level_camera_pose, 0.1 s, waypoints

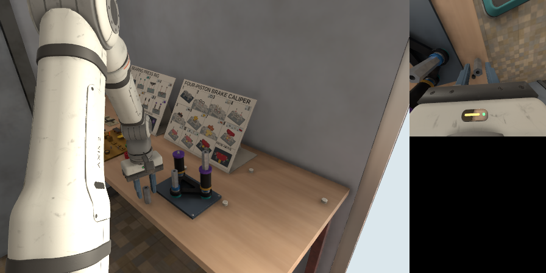R -188 526 629, 0 100 0, -84 0 -54, 35. Base. Camera 571, -1 47 88, 100 1 0
R453632407500600500416500446035 B500500500

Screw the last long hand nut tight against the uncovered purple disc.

R453632407500600501416500446000
